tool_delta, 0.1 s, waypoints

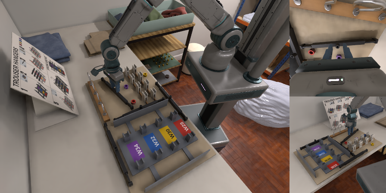R -133 592 582, 0 100 0, -67 0 74, 34. Base. Camera 647, 3 75 66, 100 -4 0

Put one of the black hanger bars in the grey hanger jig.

R500499508500500500466 B500500500
